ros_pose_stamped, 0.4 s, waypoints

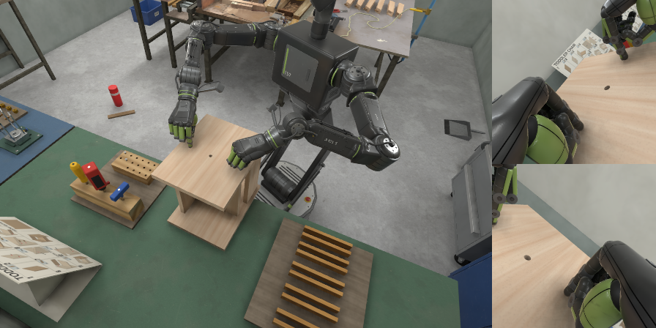R 639 22 1120, 25 32 -92, 71 59 39, 0, tips 21 44 80, 17 47 124, 6 44 75, -10 40 66, -22 39 60. L 580 177 1119, 33 -21 -92, -87 31 -38, 0, tips 21 -44 80, 17 -49 125, 6 -44 74, -10 -40 67, -22 -39 59. Base. Camera 941 582 1778, -46 -45 -77, -74 67 6
right_pose: {position: {x: 0.6386, y: 0.0220, z: 1.1202}, orientation: {x: 0.409, y: 0.889, z: 0.199, w: 0.047}}
right_gripper: {position: 0.0000}
right_thumb: {thumb_x: 0.0207, thumb_y: 0.0444, thumb_z: 0.0801}
right_index: {index_x: 0.0174, index_y: 0.0467, index_z: 0.1240}
right_middle: {middle_x: 0.0061, middle_y: 0.0436, middle_z: 0.0746}
right_ring: {ring_x: -0.0100, ring_y: 0.0404, ring_z: 0.0664}
right_little: {little_x: -0.0223, little_y: 0.0386, little_z: 0.0596}
left_pose: {position: {x: 0.5798, y: 0.1766, z: 1.1194}, orientation: {x: -0.557, y: 0.806, z: -0.184, w: 0.076}}
left_gripper: {position: 0.0000}
left_thumb: {thumb_x: 0.0207, thumb_y: -0.0440, thumb_z: 0.0802}
left_index: {index_x: 0.0172, index_y: -0.0493, index_z: 0.1250}
left_middle: {middle_x: 0.0064, middle_y: -0.0435, middle_z: 0.0739}
left_ring: {ring_x: -0.0101, ring_y: -0.0398, ring_z: 0.0665}
left_little: {little_x: -0.0221, little_y: -0.0389, little_z: 0.0594}
base: {forward: 0.0000, left: 0.0000, turn_left: 0.000}

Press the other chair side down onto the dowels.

right_pose: {position: {x: 0.6320, y: 0.0185, z: 1.0822}, orientation: {x: 0.412, y: 0.894, z: 0.171, w: 0.036}}
right_thumb: {thumb_x: 0.0215, thumb_y: 0.0452, thumb_z: 0.0804}
right_index: {index_x: 0.0185, index_y: 0.0421, index_z: 0.1220}
right_middle: {middle_x: 0.0059, middle_y: 0.0431, middle_z: 0.0754}
right_ring: {ring_x: -0.0099, ring_y: 0.0404, ring_z: 0.0663}
right_little: {little_x: -0.0223, little_y: 0.0386, little_z: 0.0595}
left_pose: {position: {x: 0.5751, y: 0.1745, z: 1.0919}, orientation: {x: -0.561, y: 0.809, z: -0.165, w: 0.063}}
left_thumb: {thumb_x: 0.0209, thumb_y: -0.0448, thumb_z: 0.0807}
left_index: {index_x: 0.0181, index_y: -0.0410, index_z: 0.1221}
left_middle: {middle_x: 0.0063, middle_y: -0.0434, middle_z: 0.0744}
left_ring: {ring_x: -0.0102, ring_y: -0.0398, ring_z: 0.0664}
left_little: {little_x: -0.0219, little_y: -0.0390, little_z: 0.0598}
base: {forward: 0.0001, left: 0.0000, turn_left: 0.000}
